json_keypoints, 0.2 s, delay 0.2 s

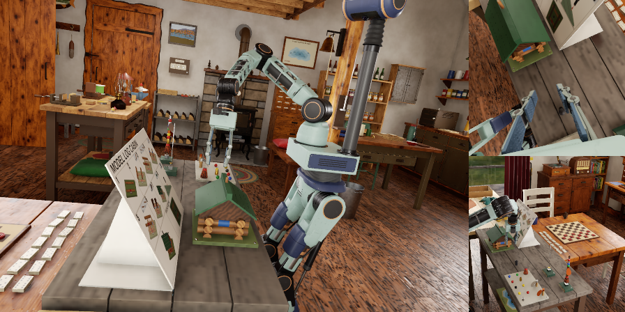R 446 188 151, 5 31 -95, 99 -17 0, 50. Base. Camera 562 1354 457, -15 -96 -23, -98 12 14
{"arm": {"points": [439.6, 150.9, 265.3, 411.3, 194.1, 151.4, 480.6, 182.0, 151.3]}, "base": [0.0, 0.0, 0.000]}

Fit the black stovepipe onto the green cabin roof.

{"arm": {"points": [441.1, 70.4, 222.3, 415.5, 112.7, 107.5, 483.8, 95.6, 107.5]}, "base": [0.1, 0.1, 0.000]}
